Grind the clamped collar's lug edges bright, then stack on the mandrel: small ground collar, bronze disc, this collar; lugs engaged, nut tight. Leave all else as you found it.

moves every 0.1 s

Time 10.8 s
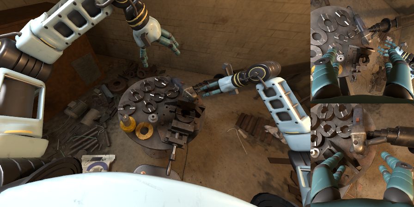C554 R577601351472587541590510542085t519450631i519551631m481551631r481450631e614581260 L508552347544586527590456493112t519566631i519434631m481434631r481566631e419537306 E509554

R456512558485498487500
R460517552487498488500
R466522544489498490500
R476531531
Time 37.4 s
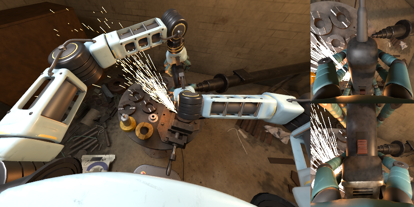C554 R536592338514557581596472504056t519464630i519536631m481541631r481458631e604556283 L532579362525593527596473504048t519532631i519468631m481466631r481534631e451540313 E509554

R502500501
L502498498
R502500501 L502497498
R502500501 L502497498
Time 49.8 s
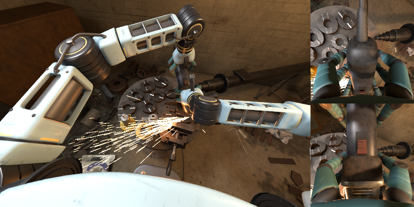C554 R540591336501555584598482511055t519464630i519535631m481541631r481458631e614556274 L535577360512594533598484511049t518532631i519468631m481466631r481534631e458536311 E509554

R497501502
hold
R497501502 L497498498
R497501502
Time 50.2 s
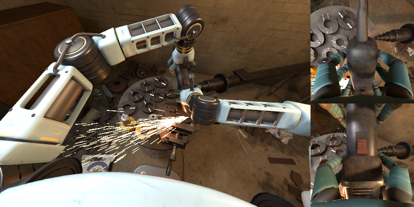C554 R539591337501555584598482511055t519464630i519535631m481541631r481459631e613556274 L534577360512594533598484511049t518532631i519468631m481466631r481534631e458536311 E509554

R497501502 L497498499
R497501502 L497497499
R497499501 L497496498
R497497499 L497494496
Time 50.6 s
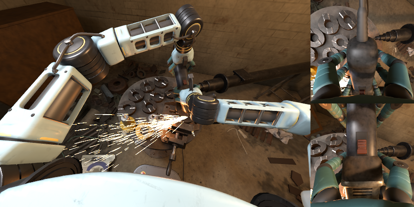C554 R539591337501555584598482511055t519464630i519535631m481541631r481459631e613556274 L533577360512594533598484511049t518532631i519468631m481466631r481534631e457536311 E509554

R497495497 L497491494
R497492496 L497489493
R496490494 L497489492
R497489492 L497489491
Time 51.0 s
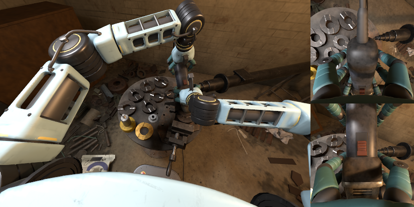C555 R538589335501554584598483510055t519464630i519535631m481541631r481458631e612556274 L533574358511593534598484511048t518532631i519468631m481466631r481534631e456535310 E509554

R497490493
R498493495
L498496497
hold
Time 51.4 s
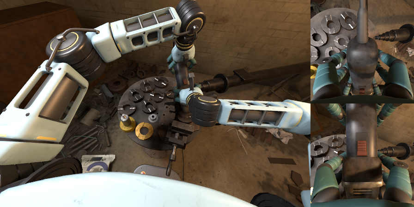C554 R538588334500554584598483510055t519464630i519535631m481541631r481458631e612555274 L533573357511593534598484511048t518532631i519468631m481466631r481534631e456534310 E509554

hold
hold
hold
hold
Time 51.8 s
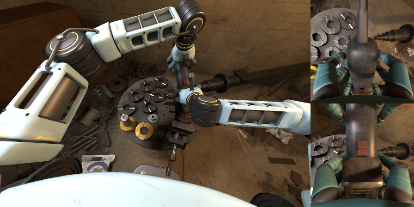C554 R538588334500553584598483510055t519464630i519535631m481541631r481458631e612555274 L533573357511593535598484511048t518532631i519468631m481466631r481534631e456534310 E509554

hold
R499495497 L499496497
R498487495 L498488495
R498478494500499500500 L497480493
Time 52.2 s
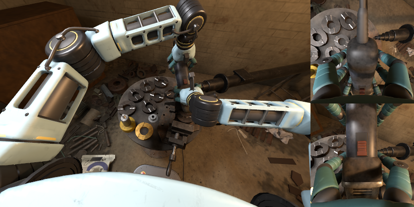C555 R538585334500554584598483511055t519464630i519535631m481541631r481458631e612554274 L533570356511593535598484511048t518532631i519468631m481466631r481534631e455532310 E509554

R497475493499497500500e502488498 L495477493499498500500
R496478493499494500500e506488494 L492481493499495500500
R496484494498490499500e511489489 L488488493497490499500
R495488495497486499500e514490485 L483493494497487499500
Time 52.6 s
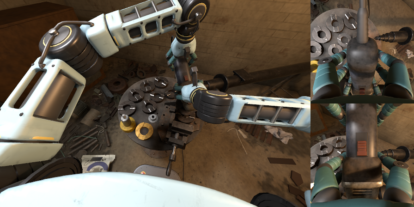C554 R537581333494555583597483518055t519464630i519535631m481541631r481458631e614552273 L530566355509594533597484519048t518532631i519468631m481466631r481534631e455531310 E509554

R494491496495482499500e516492481 L479497493495483499500
R493493496495480499500e516493480 L476499491495480499500
R494495495495479499500e514495480 L476500490495479499500
R494496494495480499500e512496482 L477502489495480499500
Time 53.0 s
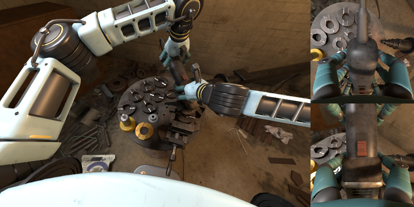C554 R535580332476560576590484541055t519464630i519535631m481541631r481458631e619549266 L523566353503596529590485541048t518532631i519468631m481466631r481534631e451530310 E509554

R495496494495481499500e510497485 L479502488495481499500
R495496494495481499500e508496488 L480502487495482499500
R495497494495481500500e507495488 L480502486495482500500e493501501
R495496494495481500500e506494489 L481502485495482500500
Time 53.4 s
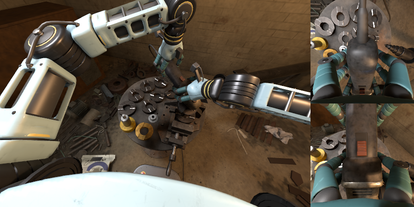C554 R533580330461565565578486561055t519464630i519535631m481541631r481458631e623548261 L516568349498597523578487561048t518532631i519468631m481466631r481534631e447531310 E509554

R496496494495481500500e504496493 L481501484495481500500e495501501
R496496493495481499500e502496495 L482501483495481499500
R496496493495481499500e501498498 L482501482495481499500e488498499
R496496493495481500500e500498501 L482501481495481499500e487494498
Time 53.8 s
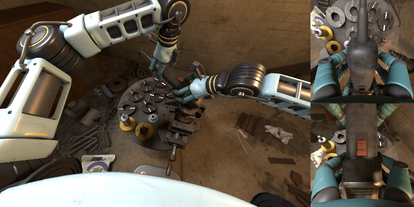C554 R531580328448569551562489578055t519464630i519535631m481541631r481458631e624547259 L510569343494598517562491578048t518532631i519468631m481466631r481534631e443531310 E509554

R496496493495481500500e498500503 L483501480495481500500e489492497
R496496493495481500500e497501505 L484501480494482500500e490492497
R497496493495481500500e496502507 L486500479494482500500e490490496
R497496493494481500500e495502509 L486500479494482500500e490491496
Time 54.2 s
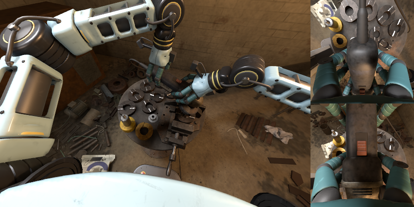C554 R529580326439572533542495590055t519464630i519535631m481541631r481458631e623547260 L506570337492599508543496590048t518532631i519468631m481466631r481535631e439528309 E509554

R497496493494482500500e494503511 L487500478495482500500
R496496493494482501500e493505513 L488500478494482501500
R497496493494482501500e492504514 L489499478494482501500
R497497493494482501500e491505514 L490499477494482501500
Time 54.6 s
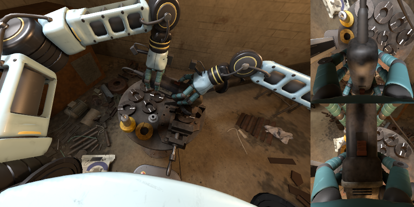C554 R528580324433573514521501598055t519464630i519535631m481541631r481458631e621549264 L503571330490600500522502598048t518532631i519468631m481466631r481535631e435526308 E509554

R497496493494482501500e489503517 L491499477494482501500
R497496493494482501500e488503517 L491498477494482501500t501473492i499541481m499542483r499458484
R497496493494482501500e487502518 L492498478493483501500
R498496493493482501500 L493497478493483501500
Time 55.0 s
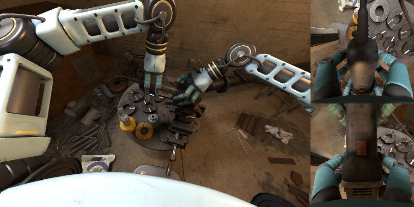C554 R527580322432573494500508600055t519464630i519535631m481541631r481458631e617549269 L501570322491599490500510600048t519532631i519468631m481466631r481535631e432526307 E509554

R498496493493483501500 L494498478493483501500
R498496494493483501500 L495497478494483501500
R498496494494483501500 L496497478493483501500
R498496495494482501500 L497497479493483501500
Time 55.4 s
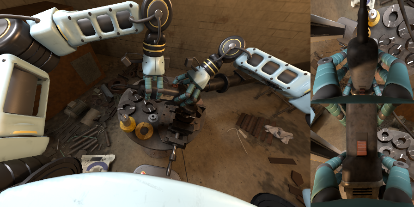C555 R526579319434571474479516597055t519464630i519535631m481541631r481458631e612550275 L500570316493598481480517596048t519532631i519468631m481466631r481535631e430526307 E509554

R498496495493482501500 L498496479493482501500
R498497495493482501500 L498496479493482501500
R498497495493482501500 L499496479492482501500
R498497494492482501500 L500495479492483501500
